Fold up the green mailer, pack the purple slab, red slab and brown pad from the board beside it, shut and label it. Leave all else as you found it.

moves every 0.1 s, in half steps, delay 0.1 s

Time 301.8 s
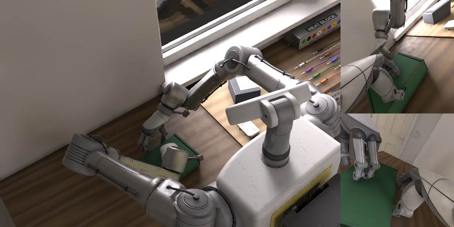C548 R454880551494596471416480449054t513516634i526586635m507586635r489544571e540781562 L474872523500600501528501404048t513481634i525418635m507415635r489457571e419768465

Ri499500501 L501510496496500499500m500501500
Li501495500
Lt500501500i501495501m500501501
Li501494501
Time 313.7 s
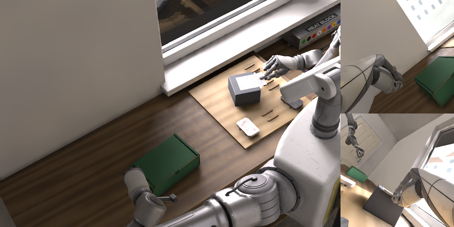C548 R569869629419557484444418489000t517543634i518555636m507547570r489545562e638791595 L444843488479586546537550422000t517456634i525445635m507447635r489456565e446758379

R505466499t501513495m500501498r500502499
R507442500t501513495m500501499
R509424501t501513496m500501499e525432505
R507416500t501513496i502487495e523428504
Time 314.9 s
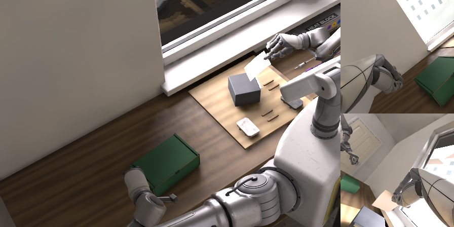C548 R571841629420557484444418489000t517542634i519554635m507549568r489547560e649767595 L444843488479587546537550422000t517456634i525445635m507447635r489456565e446758379

R468498467500496500500
R434500438500490500500
R417500424500488500500e479496508
R418500422500488500500e472500512
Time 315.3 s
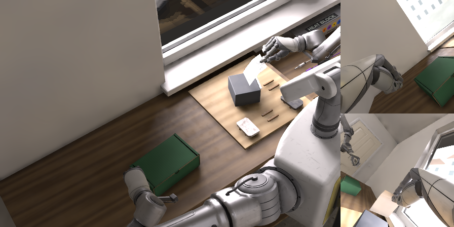C548 R562841621420557480444418486000t517542634i519554635m507549568r489547560e647766596 L444843488479586546537550422000t517456634i525445635m507447635r489456565e447758379

R418500422500488500500e470504512
R419500425500488500500
R421502426501488498500
R420500423500488500500 L500498500
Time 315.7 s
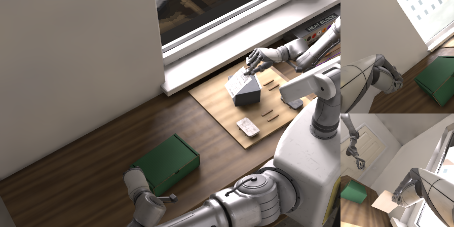C548 R544842605422557474446418482000t517542634i519554635m507549568r489547560e641767598 L444843488479586546537550422000t517456634i525445635m507447635r489456565e447758379

R420500423500488500500e452516514 L497504510498502499500
R419500425500488500500 L493510519494506499500
R418500427502488501500 L489512523492508498500
R421500426500488500500 L490510524492508498500
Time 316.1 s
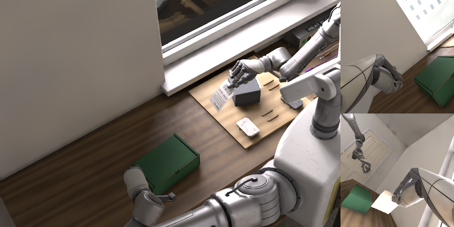C548 R527842589425557467447418477000t517542634i519554635m507549568r489547560e632771601 L442845490481588544535548419000t517456634i525445635m507447635r489456565e445759382

R422500424500490500500e439524509 L490510524494508499500
R421498426500490500500 L493510524494508499500
R419500425502488501500 L491512523495506497500
R419500425500488500500 L490512524495506497500
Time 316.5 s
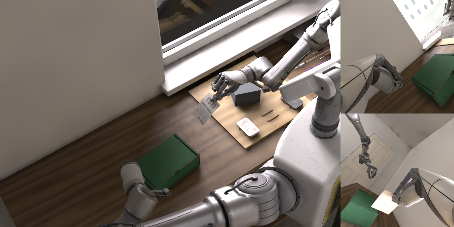C548 R510843573428557461450418473000t517542634i519554635m507549568r489547560e619777602 L440847496485590540531543415000t517456634i525445635m507447635r489456565e443760387

R421500426500490500500e419528499 L490512524492508498500
R421500426500490500500t502514495i501488496 L490510524492508498500
R421500426500488500500 L490510524494506499500e490502536
R419498425502488501500 L490510524494506499500
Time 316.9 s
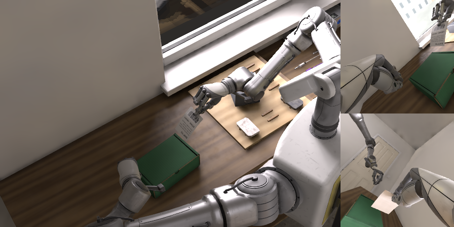C548 R492843558432557455452418469000t517543634i518554635m507549568r489547560e603783601 L438851501489592536527538412000t517456634i525445635m507447635r489456565e441761393

R421500426502490501500 L492510525494508499500
R421500426500490500500e414524477 L492510525492508498500
R421500426500490500500e403520471 L492510525492508498500
R426500432500490500500 L491508523494506499500
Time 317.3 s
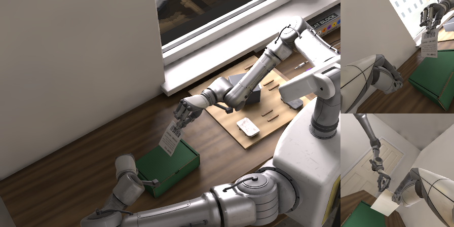C548 R475844542436557449455418465000t517543634i518555635m507549568r489547560e584788596 L436853506492594532523533408000t517456634i525445635m507447635r489456565e440762399

R455500455 L495506513
hold
R504496500502500501500 L507496500500500500500
L507496500
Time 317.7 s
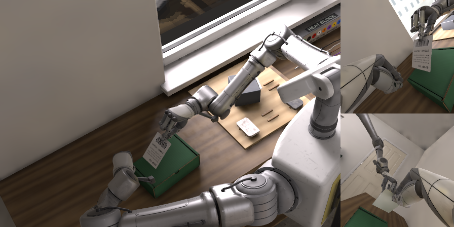C548 R467844534438557447456418463000t517543634i518555635m507549568r489547560e578790594 L434855509493595530521531407000t517456634i525445635m507447635r489456565e440764400

hold
hold
hold
hold
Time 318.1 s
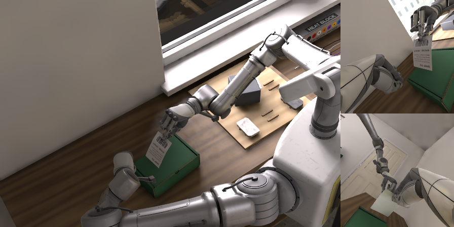C548 R467844534438558447457418462000t517543634i518555635m507549568r489547560e578789594 L435855509494595530521531407000t517456634i525445635m507447635r489456565e440764400

R504498500 L505496503
R505498503
hold
hold
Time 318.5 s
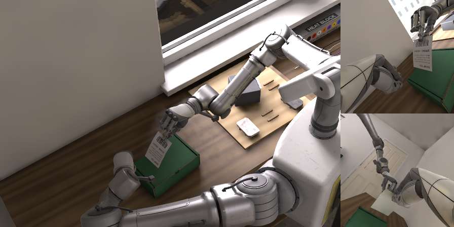C548 R467844535438558447457418462000t517543634i518555635m507549568r489547560e578789594 L435855509493595530521531407000t517456634i525445635m507447635r489456565e440764401

hold
R501518498 L510502506
R499538497 L518506513
R497546498500502500500 L522508518
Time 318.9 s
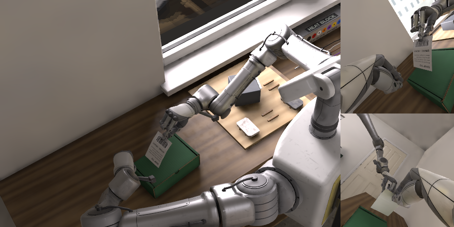C548 R467847535438558447457418462000t517543634i518555635m507549568r489547560e577792593 L436855510494595530521531407000t517456634i525445635m507447635r489456565e439764403

R497544501 L520508517
R507540504 L519506516
R516536509 L518508513e496502530
R519532511e497512494 L520506514
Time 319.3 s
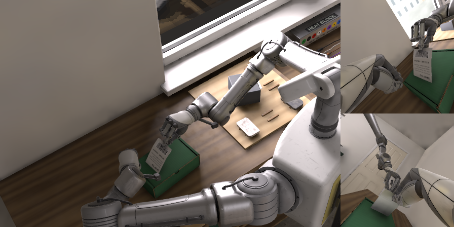C548 R467856535438558447456418463000t517543634i518555635m507549568r489547560e576798590 L439857513494595530521531407000t517456634i525445635m507447635r489456565e439763408

R518530513e492510493 L520508517499502502500
R515528511 L520508517
R514526508 L520508517
R514522508 L520508514
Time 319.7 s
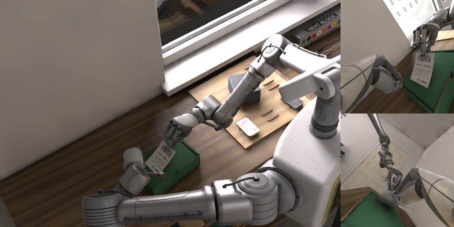C548 R470863538437558447456418463000t517543634i518555635m507549568r489547560e576800589 L443860517493595530520531407000t517456634i525445635m507447635r489456565e438763414

R514522508t501513495i502486495 L521508515
R514522508t501513495 L521506515
R512522507t501513495 L520506514
R509514505t501514495 L512506507
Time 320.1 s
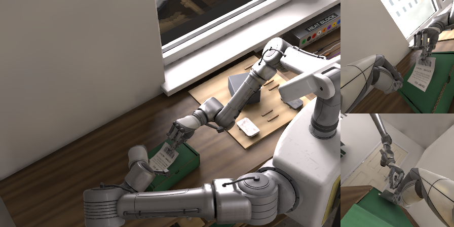C548 R472868539437558447456418463000t517543634i518554635m507549568r489547560e577803588 L447862520493595530520531407000t517456634i525445635m507447635r489456565e438764418

Rt501514495i502488495
Rt501514495 L503498499
Rt501514495
Rt501513495 L507500504
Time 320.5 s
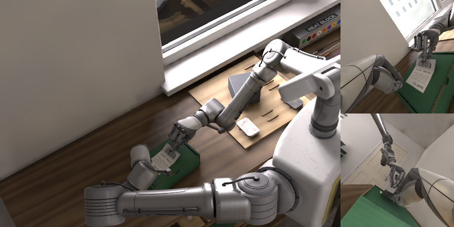C548 R473869540437558447456418463000t517543634i518555635m507549568r489547560e577803588 L447862520493595530520531407000t517456634i525445635m507447635r489456565e438765419

Rt501513495 L526516520e502514536
Rt501513496i503486495 L544534535e505528563
Rt501512496 L538538529e506536550
Rt501512496 L518534513e505536524
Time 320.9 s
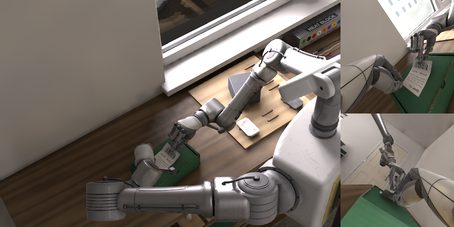C548 R473869540437558447456418463000t517544634i519555636m507549568r489547560e577803588 L453867525493595530520531407000t517456634i525445635m507447635r489456565e439769427

Rt501513495 L504522500e503526506
Rt501513495 L502516497e502520504
Le501510505
hold
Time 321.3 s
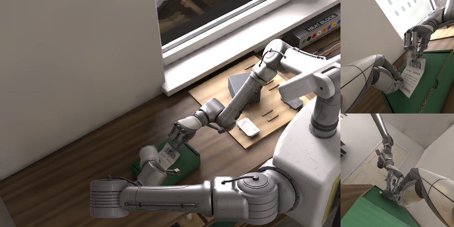C548 R473869540437558447456418463000t517543634i521555636m507549568r489547560e577803588 L454872526493595530520531407000t518455633i525445635m507446635r489456565e439772428

Lt500493498i499505498m499503498
Lt501488496i498507497m499505497r500499499
Lt501487496m499505497r500499497
L503506499t501488496
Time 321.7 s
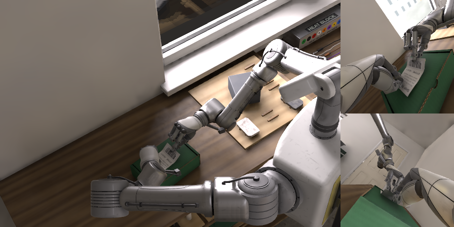C548 R473869540437558447456418463000t517543634i521555636m507549568r489547560e577803588 L454872526493595530520531407000t518454633i526445635m506447634r489455564e439772428

Lt501493497i499505498m500503498r500499497
L502506501t502491496i499507498m500505498r500499498
L502508501r500499498
Lm500504498
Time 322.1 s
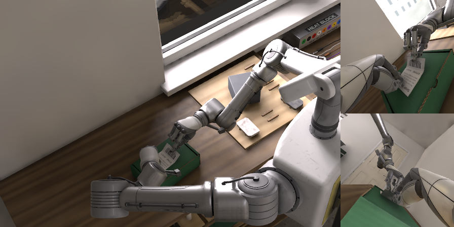C548 R473869540437558447456418463000t517543634i521554636m507549568r489547560e577803588 L454872526493595530520531407000t518453633i527444636m506448634r489454561e439772428

Lt502492496i498506497
hold
hold
Rt504513495 Lt501493497
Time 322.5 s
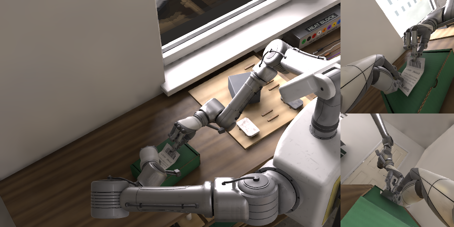C548 R473869540437558447456418463000t517543634i521554636m507549568r489547560e577803588 L454872526493595530520531407000t518453632i527445635m507448634r489453560e439773428

Rt504513495 Li498505498
Rt504514495 L503506502
Rt504514495 L511506509
Rt505514495 L520508514
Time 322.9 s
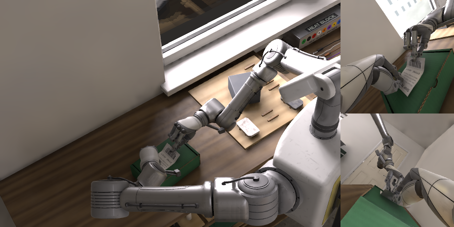C548 R473869540437558447456418463000t517543634i521554636m507549568r489547560e577803588 L454872526493595530520531407000t518453632i526445635m507448634r489453560e440773429

Rt505514495 L526508520m499503499
Rt505514495 L528508519t501494497i499505498
Rt505514495 L528508519
Rt505514495 L527508518
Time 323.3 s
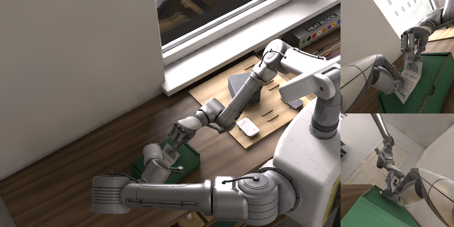C548 R473869540437558447456418463000t517543634i521554636m507549568r489547560e577803588 L458872530493595530520531407000t518452631i527445635m506449634r489453560e440773434

Rt506514495 L519508511t501493498i498505499
Rt506514495 Lt501493498
R502498501t506514495 Lt501492498i497506498m500503498
Rt506514495
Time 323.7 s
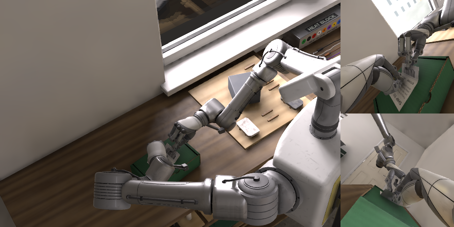C548 R473869540437558447456418463000t517543634i521554636m507549568r489547560e577803588 L460872532493595530520531407000t518452631i527445636m506449634r489453560e441773435

Rt506514495 Li497507497
Rt507514495
Rt505510497i500489496
Rt502503499i500497499 Lt500492498i498508497
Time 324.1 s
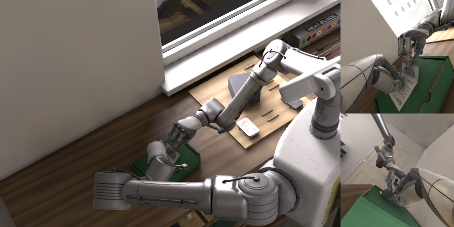C548 R473869540437558447456418463000t517543634i521554636m507549568r489547560e577803588 L460872532493595530520531407000t518451631i526444636m506449633r489453560e441773435

Rt500499500i500501500 Lt500492498
Lt500492498
Rt500499500 Lt500492498
Ri500503501 Lt500492498
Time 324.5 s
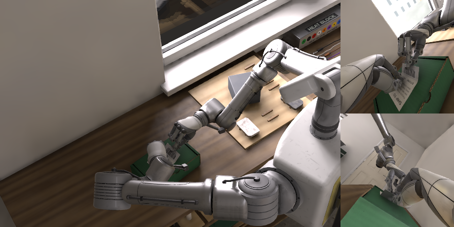C548 R473869540437558447456418463000t517541634i521554635m507549568r489547560e577803588 L460872532493595530520531407000t519451632i527444636m506449633r489453560e441773435

Rt500498499i500505501 Lt500492497
Rt499494500i499512501m500499504r500499503 Lt500493497
Rt498488500i497514500m500498507r500497506 Lt500493497
Rt498486500i497514500m500498508r500497507 Lt500493497
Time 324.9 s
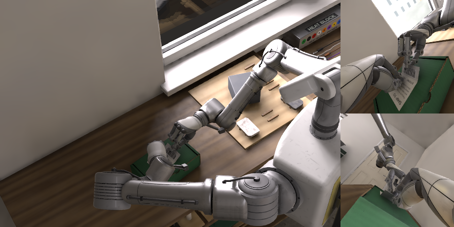C548 R473869540438558447456418463004t516535634i520563636m507547571r489545563e577803588 L460872532493595530520531407000t519450632i527443636m506449634r489453560e441773435

Rt498488499i497506499m500500507r500498507
Rt499491500m500500502
Rm500500502r500500503 L504510500t500493498
R503500502m500500502 Lt500494498
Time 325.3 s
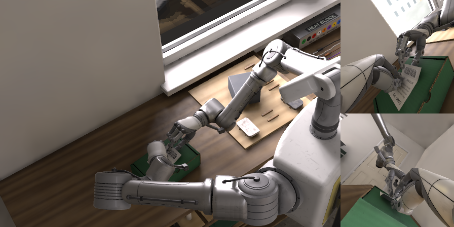C548 R473869540437558447456418463013t515528633i517569635m507547577r489543570e577803588 L461872532493595530520531407000t519449632i527443636m506449633r489453560e441774435

R503500502 Lt500494498
Rm500500502 Lt500494497
Rt499494502 Lt500494497
R503500502 Lt500494498
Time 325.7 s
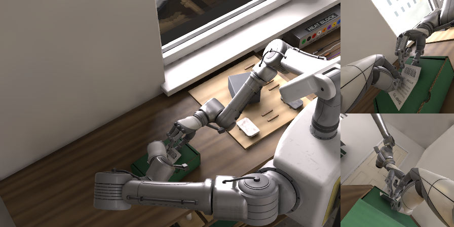C548 R473869540437557447456418463014t515528633i517569635m507547580r489544571e577803588 L461872532493595530520531407000t519449631i527443636m506449633r489453560e441774435

Rt499495502 Lt500494498
R506500506 Lt500493498
R509500508 Lt500494498
R513502510 Lt500494498
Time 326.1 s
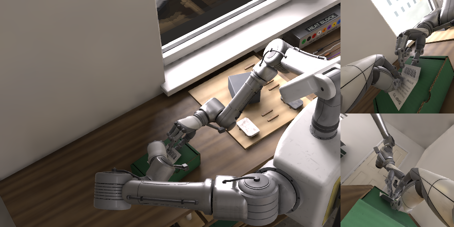C548 R473868540437557447456418463014t515528635i517569635m507547580r489544571e577803589 L461872532493595530520531407000t519449632i527443636m506449633r489453560e441774436

R515500511 L503510499t500494498
R516500512t499495500 Lt500494498
R517500515t499495500 Lt500494498
R518500513 Lt500495498i496510496
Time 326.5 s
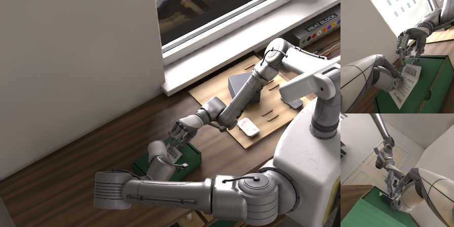C548 R475868542437557447457418463014t515528635i517569635m507547580r489544571e579802589 L461872532493595531520531407000t519448632i527442636m506449633r489453560e441774436

R518500513t499496500 Lt500495498
R520496517 Lt500495498
R525490521 L500510496t500495498
R520490517 Lt500495498
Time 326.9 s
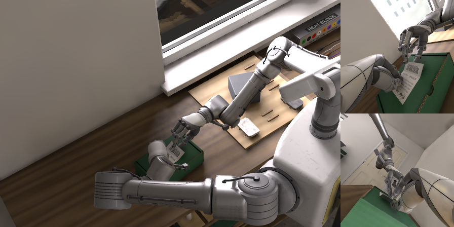C548 R479868545437558447456418463016t514526635i517569635m507547580r489544571e582801591 L461873532493595531520531407000t519448631i527441636m506449633r489453560e441774436

Rt500501500 Lt500495498
R501500498t501505500 Lt500495498
Rt501506500 L500512496t500495498
Rt501505500 Lt500495498
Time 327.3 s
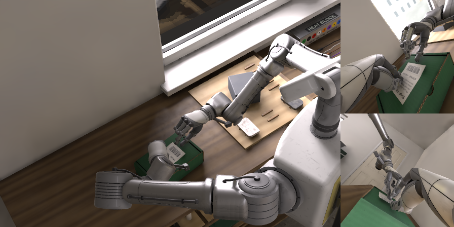C548 R480867546437558447456418463013t515529635i517569635m507547580r489544571e583800592 L461873532493595531520531407000t519448631i527441636m506449633r489453560e441774436

Rt501504500 Lt500495498
R499500497 Lt500495498
R498500496 Lt500495498
Lt500495498
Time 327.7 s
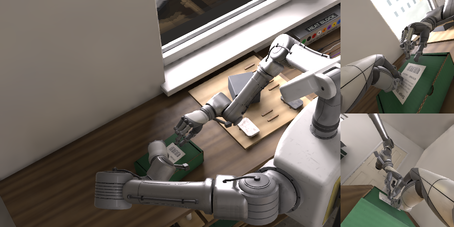C548 R479867545437558447456418463009t516533635i517569635m507547580r489544571e583800591 L461873532493595531520531407000t519448631i527441636m506449633r489453560e441774436

Lt500495498
Lt500495498
Lt500495498
R515486511501502498500e506480510 Lt500495498
R540466530503504495500 Lt500495498
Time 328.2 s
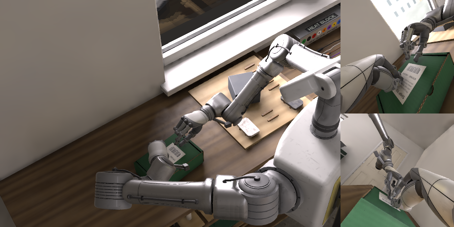C548 R480867546437558448456418463009t516533634i517569635m507547580r489544571e583799592 L461873532493595531520531407000t519448631i527441636m506449633r489453560e441774436

R555456544507508488500 Lt500495498
R556460539512512479500 Lt500495498
R548468533513516473500 Lt500495498
R540476526514516471500 Lt500495498
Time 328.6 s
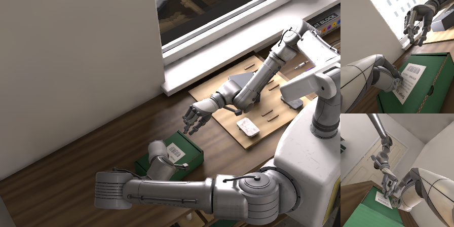C548 R491859555442569458442428461009t516533634i517569635m507547580r489544571e598786600 L461873532493595531520531407000t519448631i527441636m506449633r489453560e441774436

R537480524516516472500 Lt500495498
R535482523516516472500e562472509 Lt500495498
R530486515514516476500e575514498 Lt500495498
R527486509512512479500 Lt500495498
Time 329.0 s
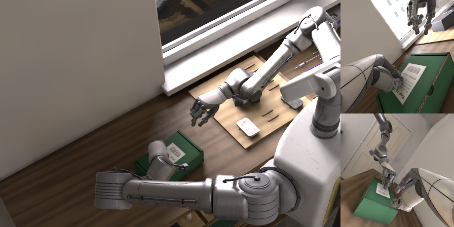C548 R499856561452583473425445463009t516533635i517569635m507547580r489544571e613782601 L461873532493595531520531407000t519448631i527441636m506449633r489453560e441774436

R528486507511508481500 Lt500495498
R529486517511510481500e569586466 Lt500495498
R528484523513516478500 Lt500495498
R525486521514516480500 L499510495t500495498
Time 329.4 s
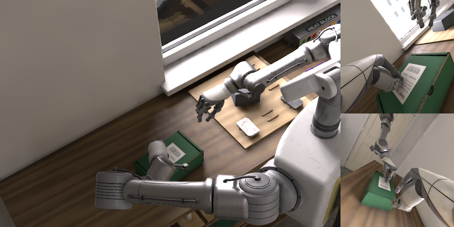C548 R506854564464592483415460465009t516533635i517569635m507547580r489544571e629799595 L461873532493595531520531407000t519448631i527441636m506449633r489453560e441774436

R515490511509510489500 Lt500495498
L500512496t500495498
Lt500495498
Lt500495498
Lt500495498
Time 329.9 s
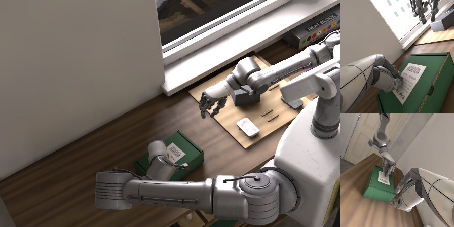C548 R508853566468594488412466468009t516533635i517569635m507547580r489544571e631800594 L461873532493595530520531407000t519448631i527441636m506449633r489453560e441774436

Lt500495498
L508512502t500495498
L517512510t500495498
L527512518t500495498
L530510520t500495498
L534510522t500495498
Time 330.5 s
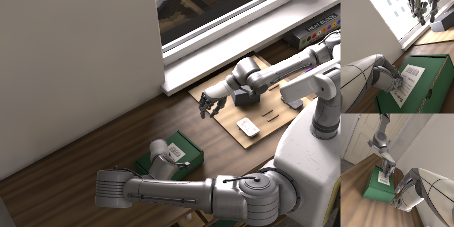C548 R508853566468594488412466467009t516533635i517569635m507547580r489544571e631800594 L464873535493595530520531407000t519448631i526442636m506450632r489453560e442775440

L532510521t500495498
L529510522t500495498
L529510522t500494498
L530510520t500494498
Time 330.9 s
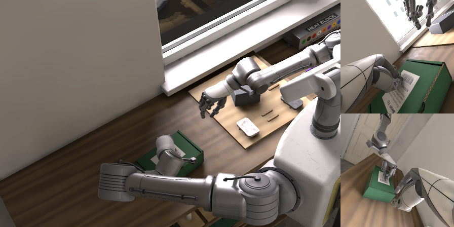C548 R508853566468594488412466467009t516533635i517569635m507547580r489544571e631800594 L469872539493595530520531407000t519449632i526442636m506450632r489453560e443776445

L530508520t500494498
L529508522t500495498
L529508522t500494498
L522508513t500494498
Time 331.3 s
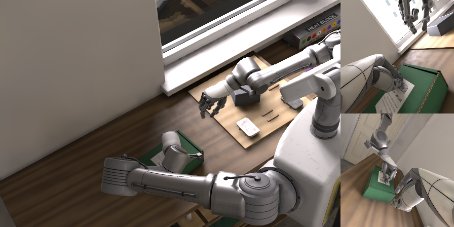C548 R508853566468594488412466467009t516533635i517569635m507547580r489544571e631800594 L475872544493595530520531407000t519448631i526442636m506450632r489453560e445777450

Lt500494498
Lt500495498
Lt500494498
Lt500494498
Lt500495498
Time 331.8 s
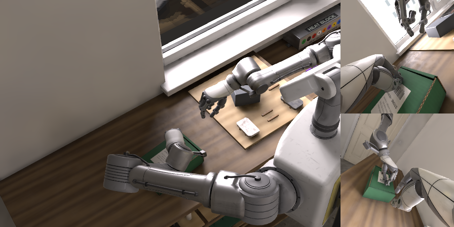C548 R508853566468594488412466467009t516533635i517569635m507547580r489544571e631800594 L476873545493595530520531407000t519448632i526442636m506451632r489453560e446777451

Lt500495498
Lt500495498
Lt500495498
Lt500495498
Lt500495498
Lt500495498
Lt500495498
Lt500495498
Lt500494498
Rt500499500 Lt500495498
Rt499495500i499504500 L502492497t498502500i499504498m501494502r500501502
Rt498492500i499508500 L502470497t496520503i500489501m501479504r500502506
Rt498490500i499510500 L486446485501504498500t494532503i501473500m501466504r500501508e487456479
Rt498489500i500511500 L468432467501510498500i500476500m500473502r500500507e478442450
Rt498489499i500511500 L450444447501518498500t497522499i499483498m500481499r500501505e472460417
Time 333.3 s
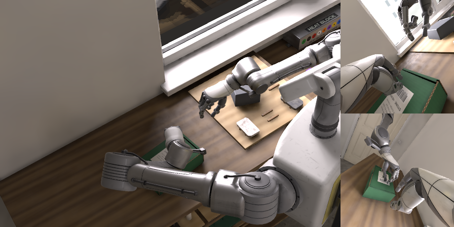C548 R508853567468594488412466468023t514524635i516578635m507547580r489544571e631799594 L475865544494595530518531407031t515472635i527424637m507424636r489455567e443769446

Rt498491499i500509500 L438464436503526499500t498511499i499491499m500491499r500502504e473494387
L430482429503530499500e480532363
L429486428501532498500e495574342
L428492425500530500500
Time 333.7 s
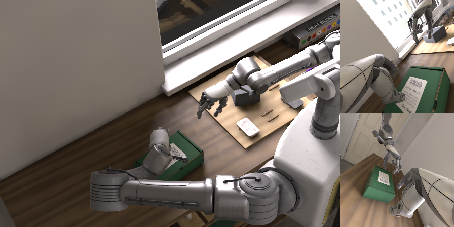C548 R508853566468594488412466468038t513513634i516588635m507547580r489544571e632800594 L463858531500595532501532405059t512487634i526412636m507412635r489457572e439773419

L424490423500530500500
L423490425501530498500
L423490425501530498500
L427488427503532499500
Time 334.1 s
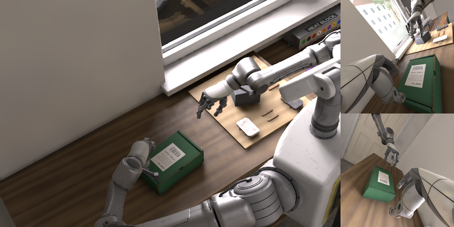C548 R508853566468594488412466467038t512513634i516589635m507547580r489544571e631800594 L448856516507595531480532407060t512487634i526411636m507411635r489457572e445792395

L428488428503532499500
L430488429501530498500
L431488432501530498500
L450488450501522498500
